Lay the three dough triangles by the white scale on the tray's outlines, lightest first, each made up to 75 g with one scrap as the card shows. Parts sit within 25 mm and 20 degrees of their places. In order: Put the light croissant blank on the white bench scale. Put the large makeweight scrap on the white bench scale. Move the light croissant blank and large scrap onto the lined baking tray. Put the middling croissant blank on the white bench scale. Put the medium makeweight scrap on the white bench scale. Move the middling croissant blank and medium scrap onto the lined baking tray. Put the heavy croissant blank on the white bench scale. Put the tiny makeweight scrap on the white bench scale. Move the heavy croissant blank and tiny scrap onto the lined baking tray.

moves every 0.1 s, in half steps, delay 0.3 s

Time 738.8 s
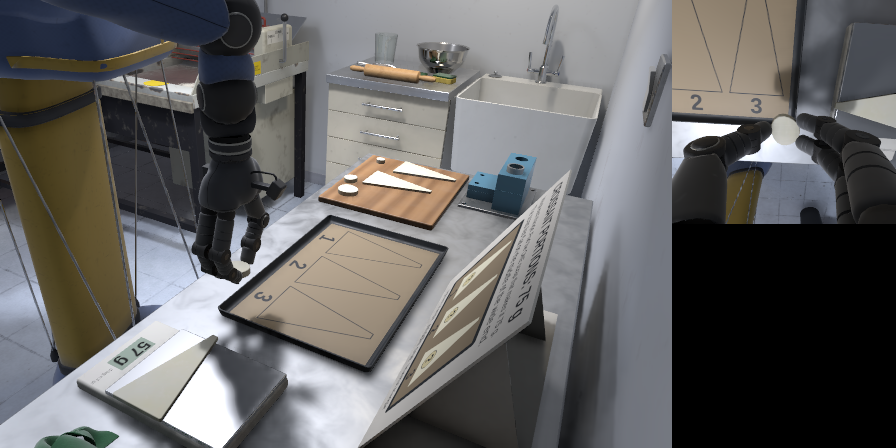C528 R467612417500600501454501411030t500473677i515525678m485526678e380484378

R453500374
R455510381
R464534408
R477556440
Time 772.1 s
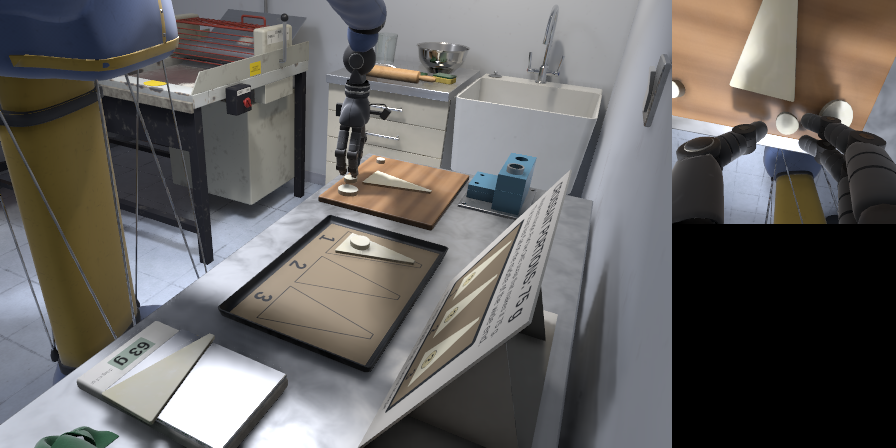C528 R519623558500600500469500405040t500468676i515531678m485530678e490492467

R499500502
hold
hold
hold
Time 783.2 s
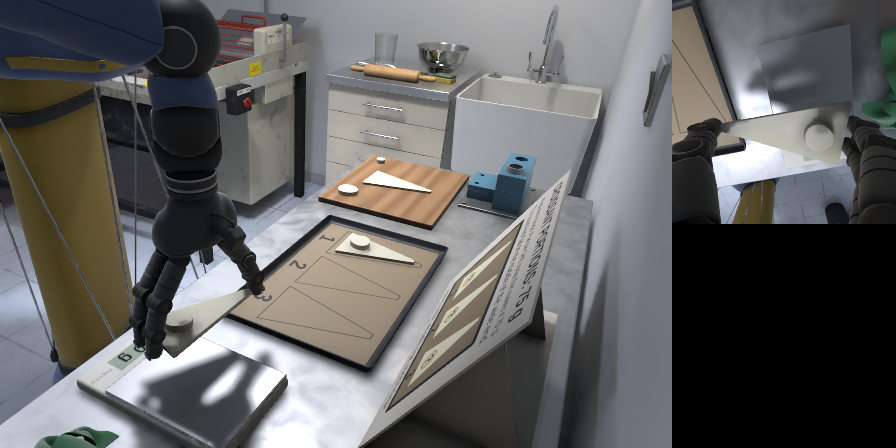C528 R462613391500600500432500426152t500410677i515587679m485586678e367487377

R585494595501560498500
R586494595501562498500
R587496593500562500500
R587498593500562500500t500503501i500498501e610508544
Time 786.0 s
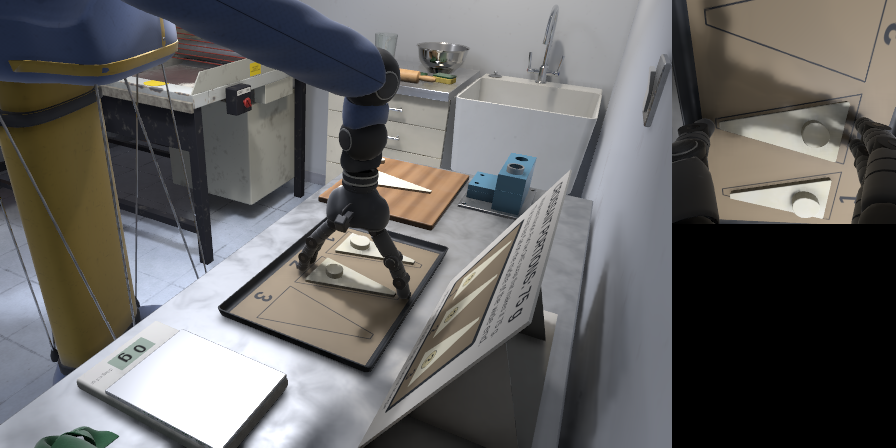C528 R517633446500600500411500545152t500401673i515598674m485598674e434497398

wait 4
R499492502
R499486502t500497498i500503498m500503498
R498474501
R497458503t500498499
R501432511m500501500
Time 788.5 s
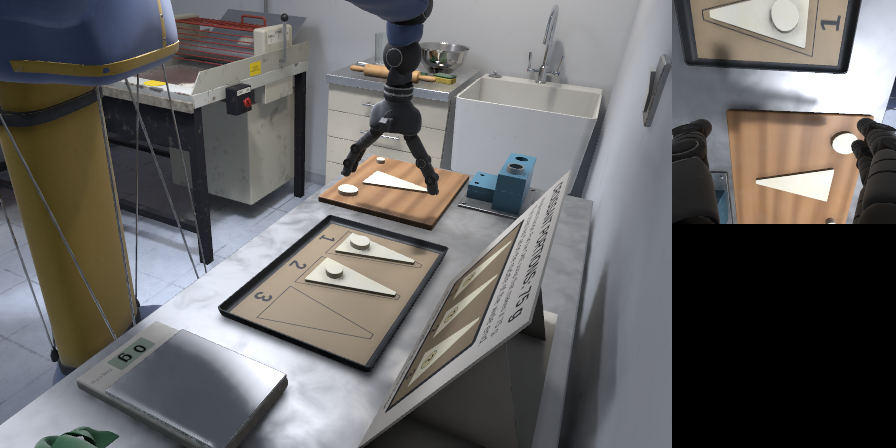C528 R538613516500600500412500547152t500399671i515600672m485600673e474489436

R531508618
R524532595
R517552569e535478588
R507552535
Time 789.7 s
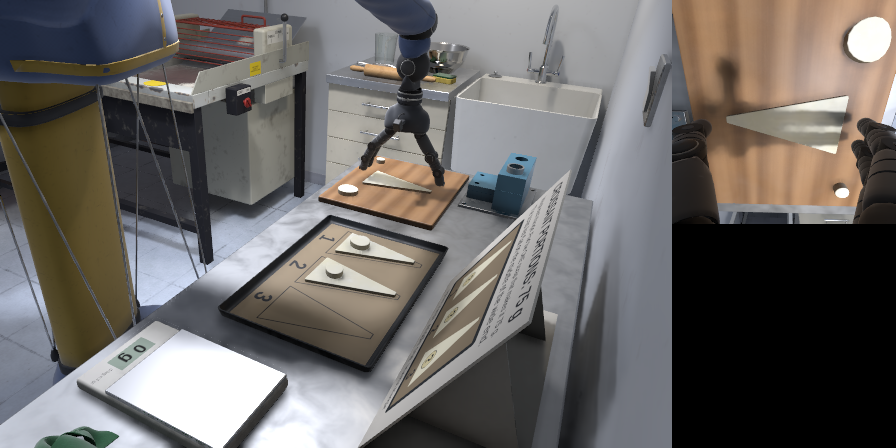C528 R550625553500600500412500547152t500399671i515600672m485600673e493493474

R498524499
R498530499
R502524501
R511514497
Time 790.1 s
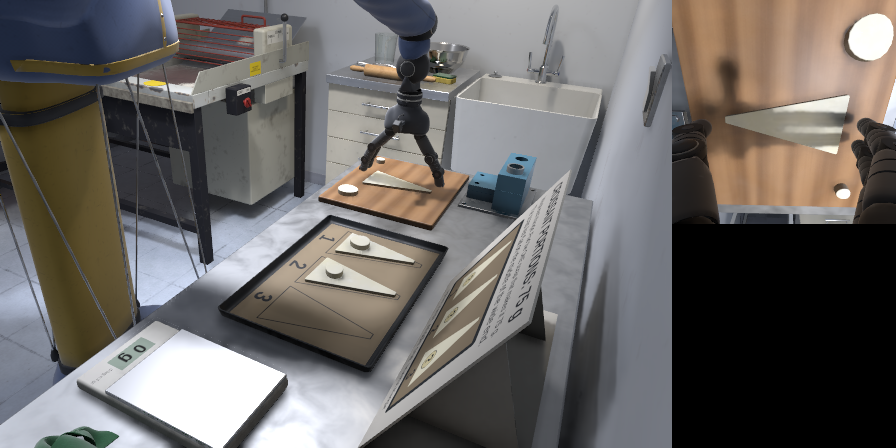C528 R550626553500600500412500548152t500399671i515600672m485600673e493493474

R523504490
R531498483
R534498480
R536498481
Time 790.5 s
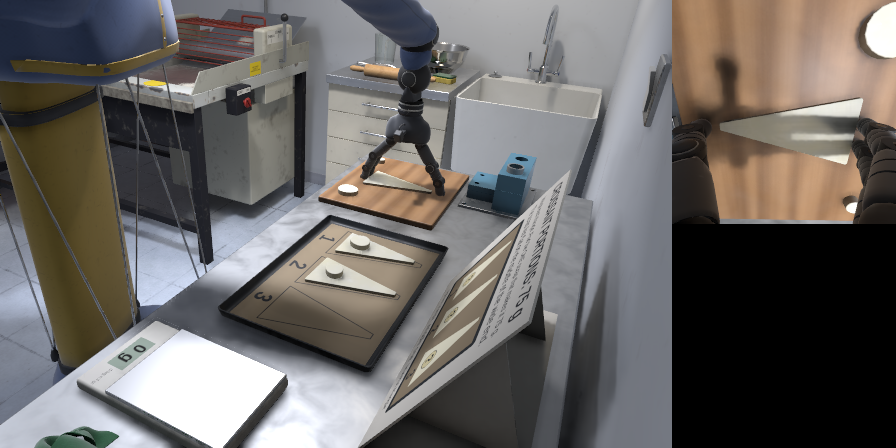C528 R551631552500600500412500548152t500399671i515600672m485600673e493497475

R538498481
R533498484m500499500
R528498487
R514500493500500500500i500499501
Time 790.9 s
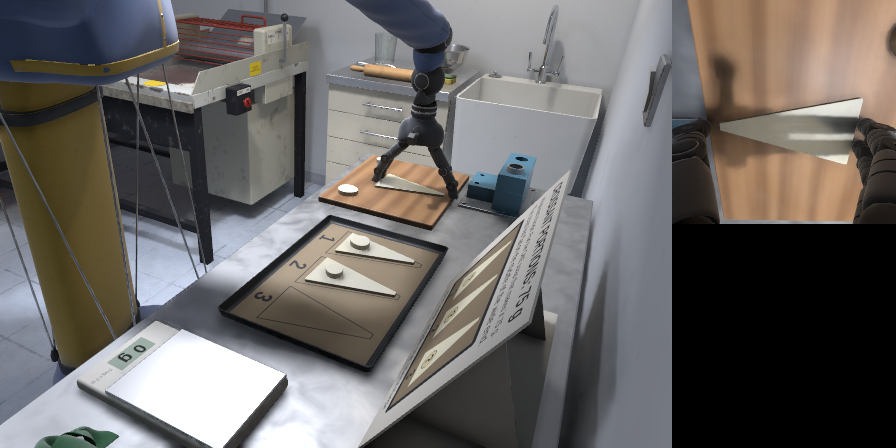C528 R559631548500600500412500548152t500399671i515600672m485600673e493497476

R502502501499500502500
hold
R497500503500500500500
hold
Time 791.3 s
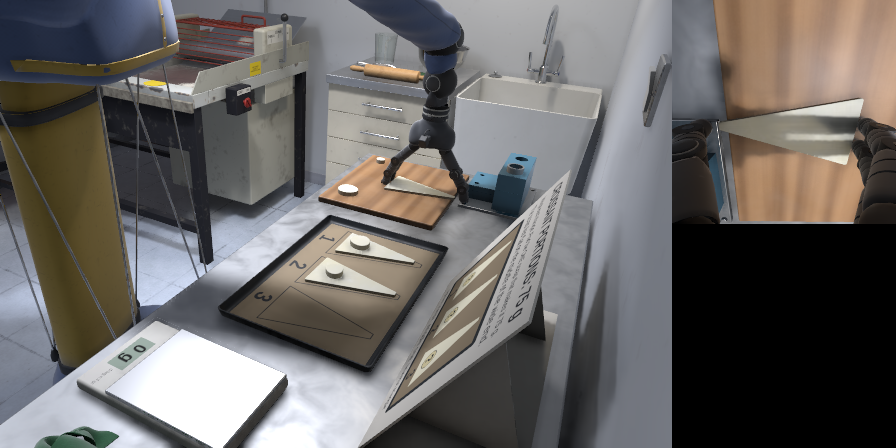C528 R564632545499600501412499548152t500399671i515600672m485600672e494498478

Rt500506503i500495503m500496502
hold
Ri500494503m500497502
Rt500504502i500493503m500497502
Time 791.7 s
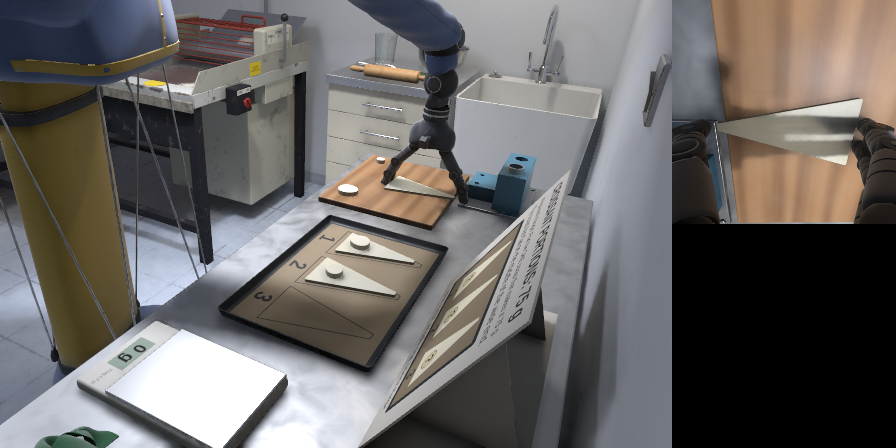C528 R564632545498600501412498548152t500399671i515599673m485599673e494498478

Rt500503502i500493504
Rt500498499i500494503m500496503
Ri500499501m500495503
Ri500499500m500494503
Rm500492503
hold
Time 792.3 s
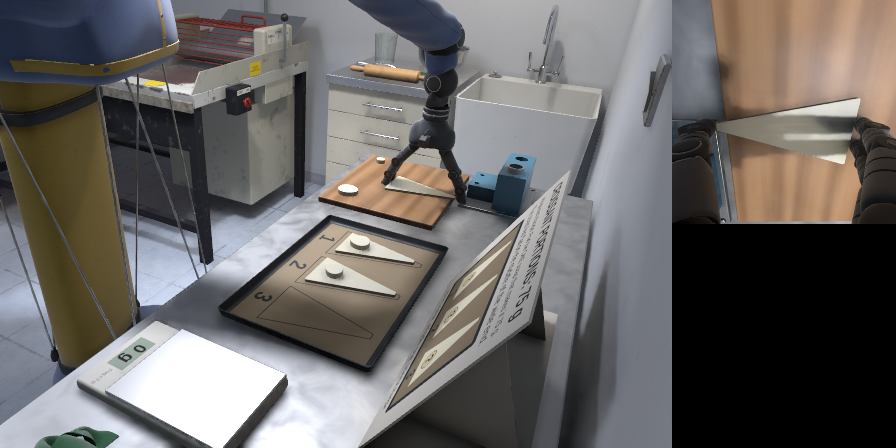C528 R564632545498600501412498548152t500403674i515597675m485597674e494498478

Rm500493503
Rm500495503
hold
Rm500493503
Rm500491502
hold
Rt500503501i500497501m500495502
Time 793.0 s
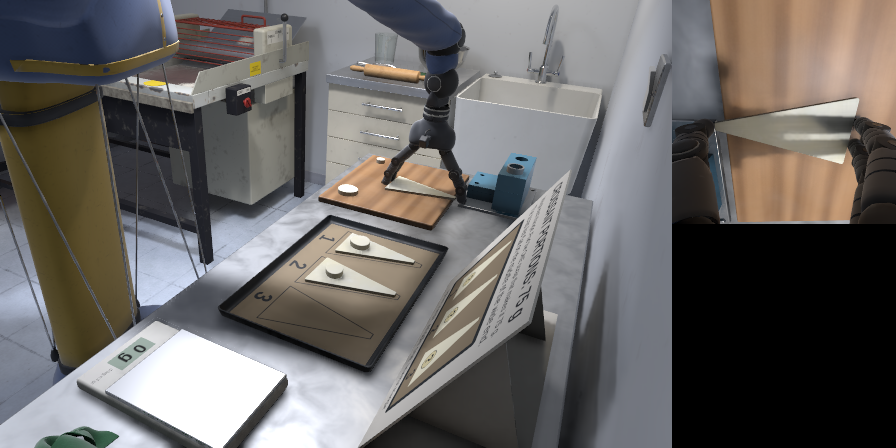C528 R564632545498600502412497548152t500401673i515597674m485596676e494498478

Rt500507503i500494502m500493504
Rt500511505i500491504m500489505
hold
R497506503497500497500m500488505
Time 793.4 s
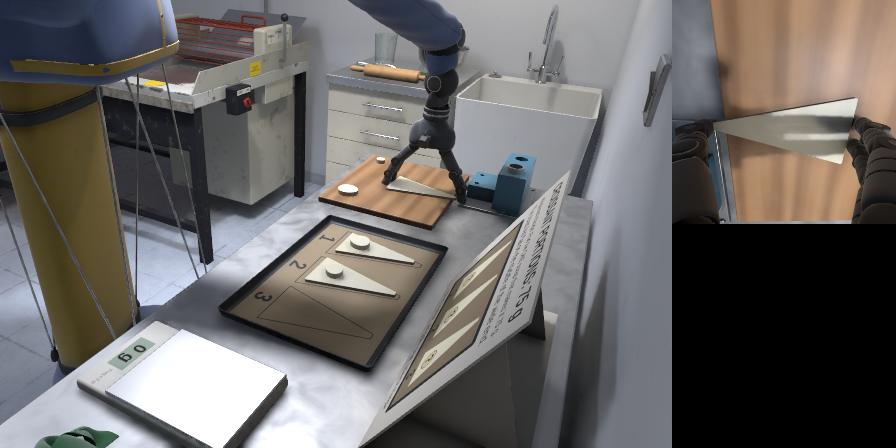C528 R564632545498600502412497548152t500402673i515596675m485594675e494498478

R497510503496500493500t500509504i500493503m500488505
R497510503496500491500t500509504i500492503m500487505
R498512501496500493500i500490504e501504504
Re502500509
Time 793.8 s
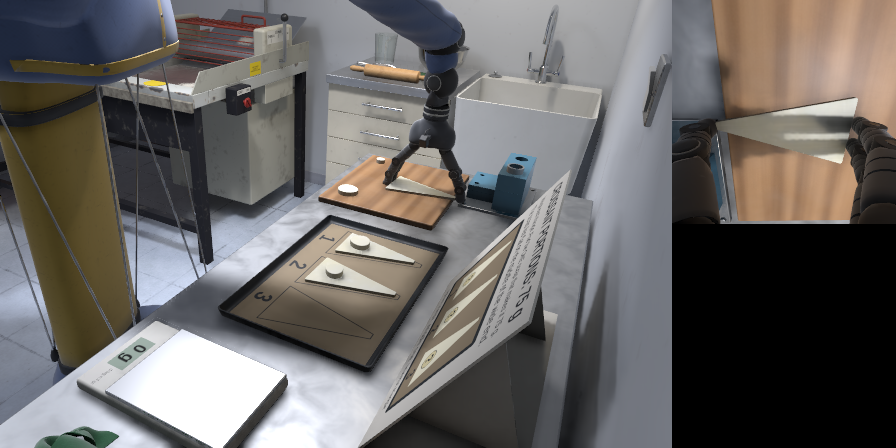C528 R564631545498600501412498548152t500405674i515594676m485593676e494498479

Rt500509503
Rm500486505
R498512501495500495500t500510504i500489505m500485505
R498510501
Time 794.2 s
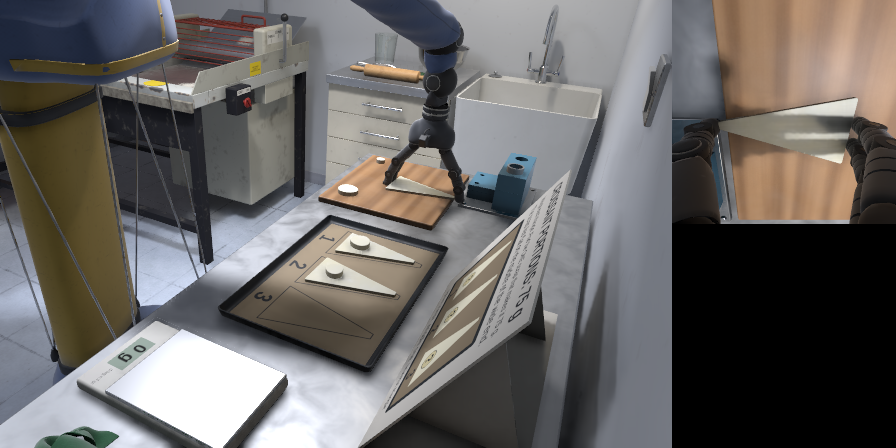C528 R564631545499600501412498548152t500408676i515594676m485593676e494497479

R498510501497500497500
R498510501
R498508501
R498508501499500498500t500510504i500489504m500485504
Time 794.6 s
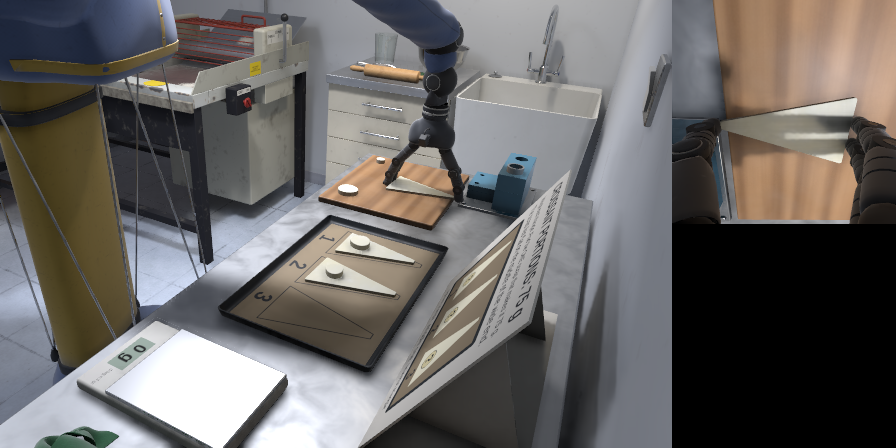C528 R564631545499600501412499548152t500409677i515593677m485592677e494497479

hold
R498506501500500500500
hold
R498502501
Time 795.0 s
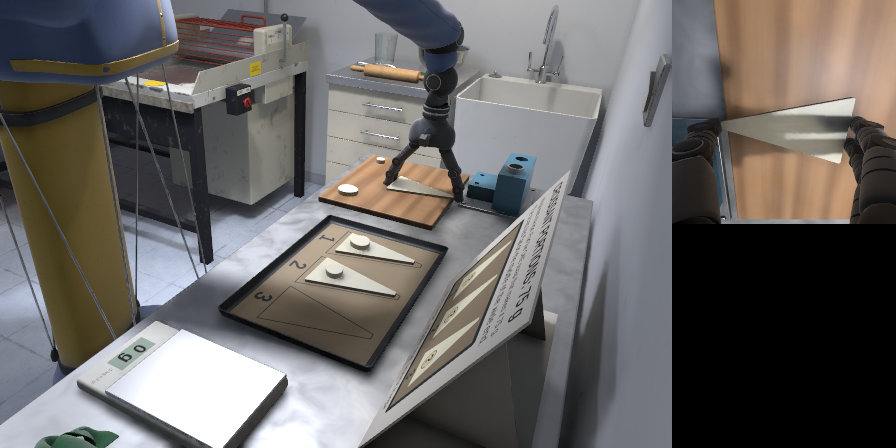C528 R564631545498600501412498548152t500410677i515592677m485590677e494497479

R498494501t500511504
R498484501
R498472501
R496472501
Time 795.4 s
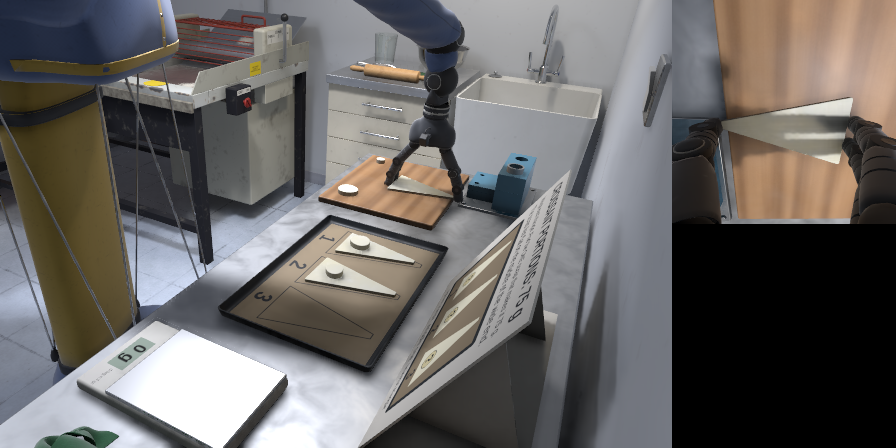C528 R564631545498600501412498548152t500411678i515590678m485588677e494497479

R496482501
hold
hold
hold
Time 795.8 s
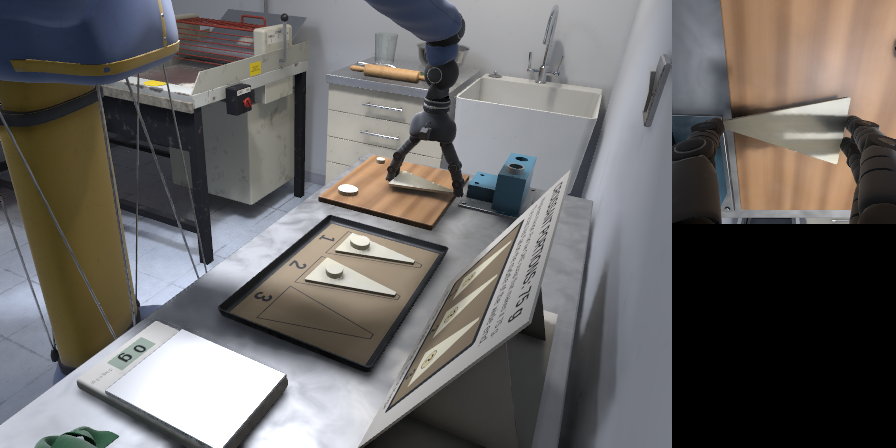C528 R564627545498600501412498548151t500412678i515587679m485586678e494494477

R499480502t500507502i500498501
R495458497t500506502m500493502
R483436479500494500500t500505501
R466432456500486500500t500504501
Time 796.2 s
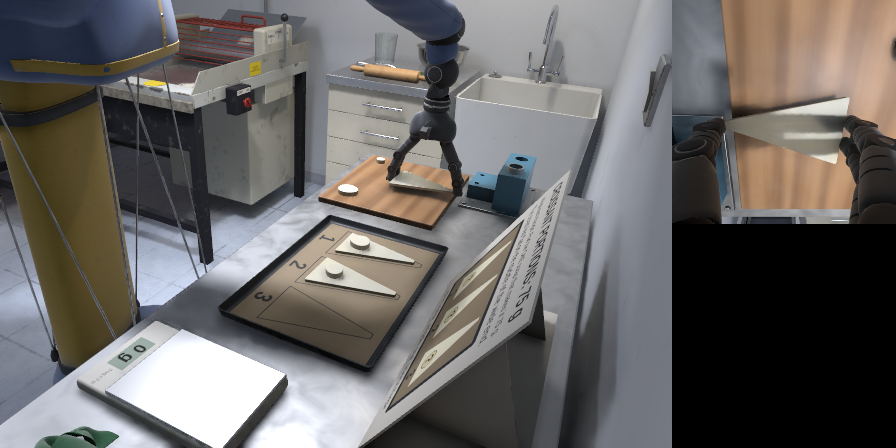C528 R564626545498600501412498548149t500414679i515586680m485585679e494494477

R449448427499478502500i500499500
R434476404499474502500e462468409
R429494394499472502500m500494501e454474401
R427496394499472502500e448480399
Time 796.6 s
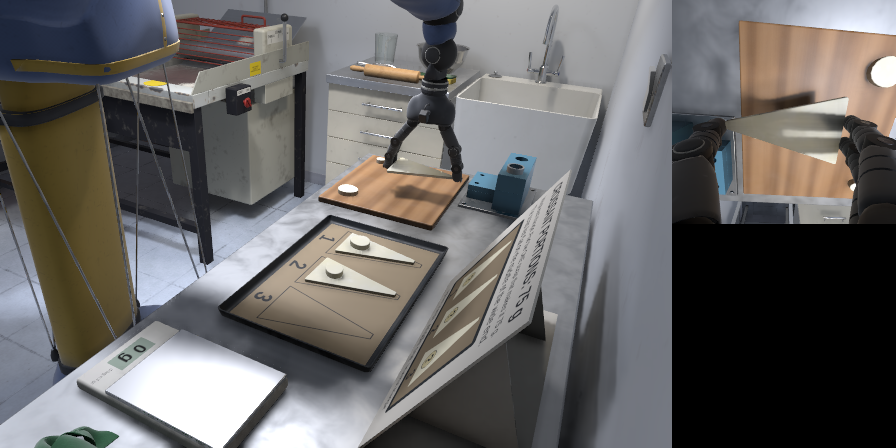C528 R561615541499600501410499543147t500415679i515585680m485584679e491486470

R427498394499470502500e445482405
R428496396499470502500i500496501
R427498394499470502500
R428496396499472502500i500497500
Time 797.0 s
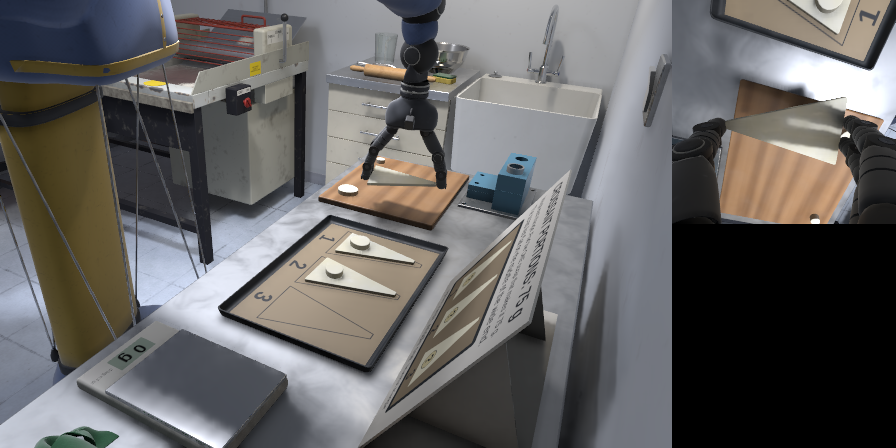C528 R546613519499600500403499525147t500415679i515585680m485583679e481479448

R429498394499472502500i500498500e429486415
R430496397499470502500t500505501e428484421
R428496396499470502500i500498501e426486427
R428498396499472502500e419492425
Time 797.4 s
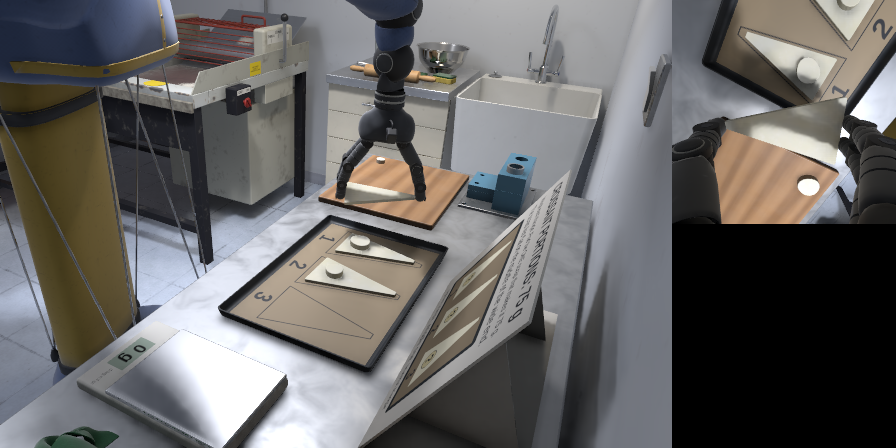C528 R529613494499600500400499501146t500414679i515584680m485583679e467475428

R428496396499472502500t500505501i500496501m500494501e416496428
R429496394499470502500e411492431
R430496397499470502500
R426498396499472502500
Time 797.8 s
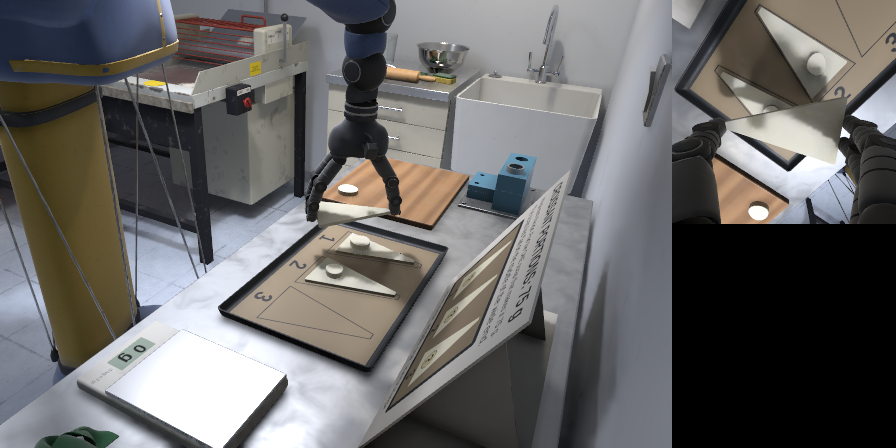C528 R516613475499600500402499482146t500415679i515584680m485583679e450471411

R428496396498472501500t500506501i500496500m500494501
R429496394498472501500e400500447
R429496394498472501500e395500450
R428496396499472502500t500507501i500495501m500494501e396504456
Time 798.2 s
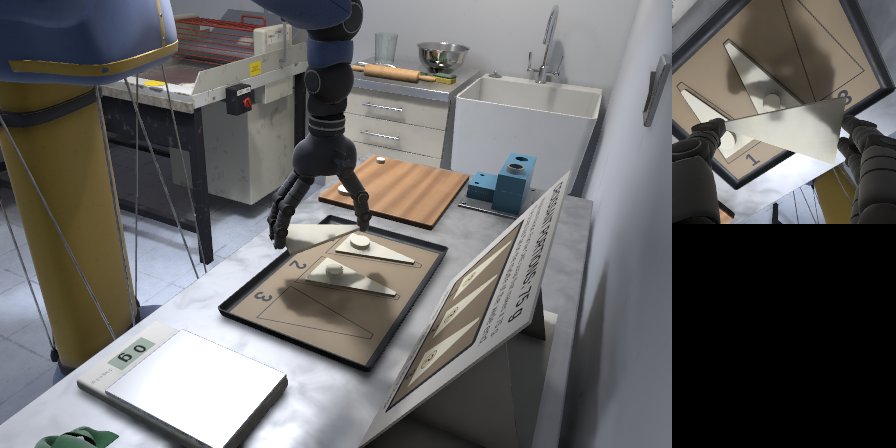C528 R499613450498600500409498459144t500415678i515582680m485582678e430470397

R428496396499470502500e393510459
R430496397498470499500e390516463
R430496397498472499500t500508502i500494501m500493501
R431496401498472501500e386542470
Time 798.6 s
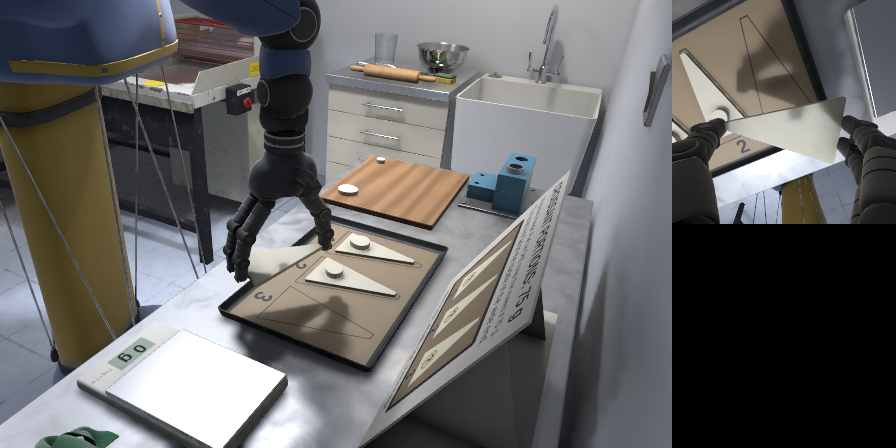C528 R484613427498600499420498440142t500416677i515581679m485581678e407470386

R431498401498472501500e381568475
R430498399498472501500e385568482
R430508399499472502500
R434520404499474502500
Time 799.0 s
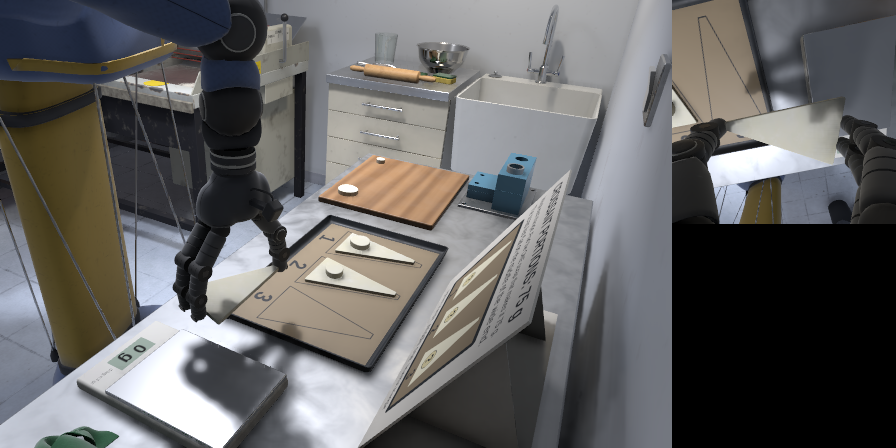C528 R470612406499600499435498424141t500416677i515580679m485580678e382476379

R452548429498480499500t500508501i500494501m500493501
R473570462498488499500
R489564487
R498544499t500506502i500496501m500495501
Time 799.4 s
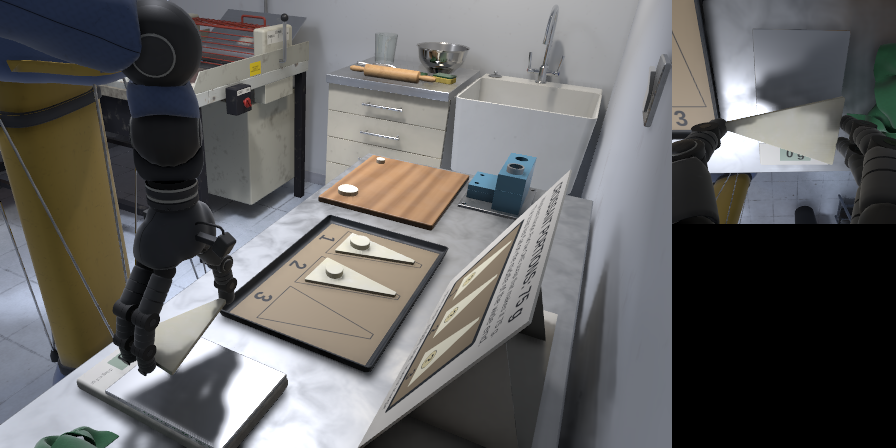C528 R455616385499600499451498413140t500417678i515580679m485579678e360486376

R501520504t500502501i500499501m500499501
Rt500499500i500501500m500501500
Rt500498500i500502500m500502500
Rt500497500i500503500m500503500
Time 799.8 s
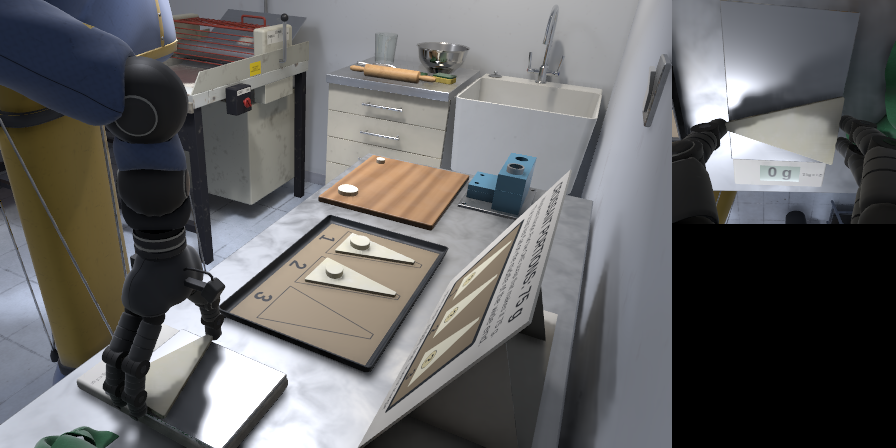C528 R453629381498600498454498411139t500417677i515579679m485578678e360489376

Rt500496500i500504500m500504500
Rt500492499i500511498m500512499
Rt500484493i500518492m500518494
Ri500514493
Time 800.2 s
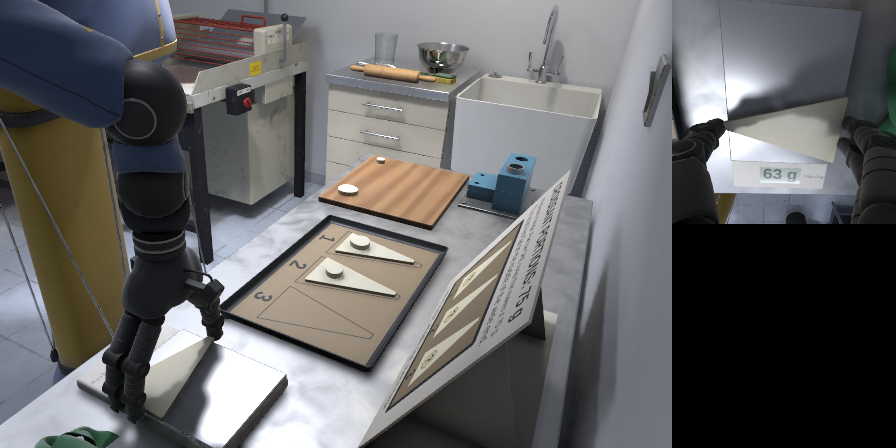C528 R453629381499600498454498411146t500414677i515583679m485582678e361489376

hold
hold
hold
hold
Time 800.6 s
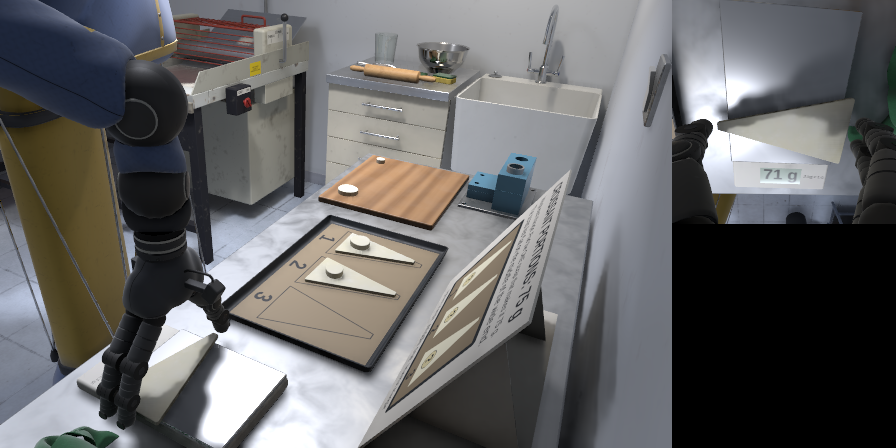C528 R453629381499600498454498411152t500400672i515598673m485598673e361489376

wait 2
R497486503
R497474503502500499500e485508502
R499458504e477510502
R499450504502500499500
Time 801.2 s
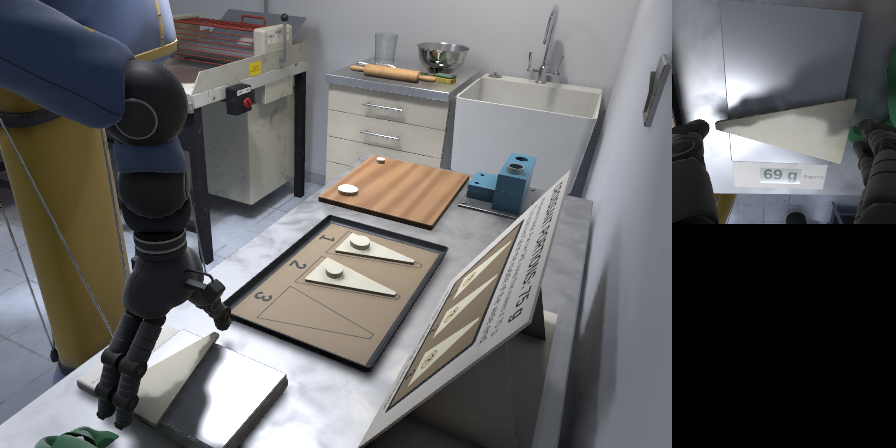C528 R453629381499600498454498411152t500397670i515601672m485601672e361489376

R499450502
R499464502
R499480502
hold
